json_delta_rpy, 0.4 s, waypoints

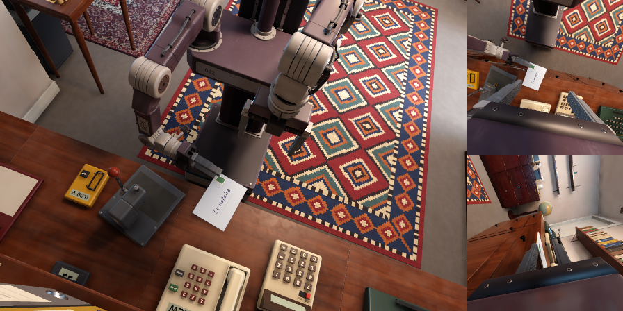R 438 29 25, 18 98 0, 0 0 100, 35. L 452 128 349, 0 0 -100, 0 100 0, 110. Camera 822 94 948, -45 -4 -89, -33 94 13

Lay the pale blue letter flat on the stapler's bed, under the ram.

{"right": {"position": {"x": -17.2, "y": 62.1, "z": -7.3}, "rotation": {"roll": 0.0, "pitch": -0.3, "yaw": 0.5}, "grip": 0.21}, "left": {"position": {"x": -0.1, "y": 0.4, "z": 0.0}, "rotation": {"roll": 0.0, "pitch": -0.1, "yaw": 0.0}}}
